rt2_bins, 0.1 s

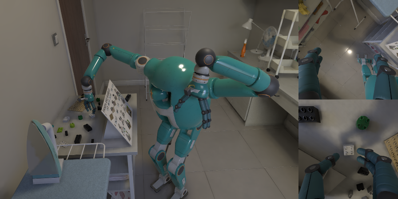R 395 -459 806, 0 0 -100, 5 -100 0, 43, tips 0 -30 146, 12 29 146, -12 29 146. L 359 379 1152, 22 0 -97, 0 -100 0, 126, tips 0 75 145, 12 -74 147, -12 -74 147. Base. Camera 939 771 1618, -59 -64 -49, -74 68 -1

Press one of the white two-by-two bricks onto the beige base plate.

0 128 128 128 128 128 128 168 128 128 128 128 128 128 128 128 128 128 128 128 128 128 128 0 128 128 128 128 128 128 128 128 128 128 128 128
